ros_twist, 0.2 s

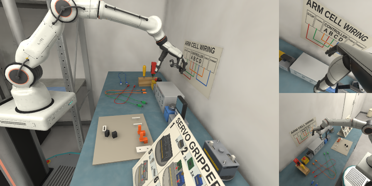R 780 300 268, -3 13 -99, 98 19 0, 136, tips 22 -16 175, 33 149 177, 9 149 178, -14 57 94, -31 55 85. Base. Camera 661 -580 518, -7 90 -44, 99 9 4

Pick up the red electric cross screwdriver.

twist: {linear: {x: 0.000, y: 0.002, z: 0.000}, angular: {x: 0.00, y: 0.00, z: 0.00}}
gripper: {position: 0.136}
thumb: {thumb_x: 0.000, thumb_y: 0.000, thumb_z: 0.000}
index: {index_x: 0.000, index_y: 0.000, index_z: 0.000}
middle: {middle_x: 0.000, middle_y: 0.000, middle_z: 0.000}
ring: {ring_x: 0.000, ring_y: 0.000, ring_z: 0.000}
little: {little_x: 0.000, little_y: 0.000, little_z: 0.000}
cmd_vel: {linear: {x: 0.000, y: 0.000}, angular: {z: 0.00}}
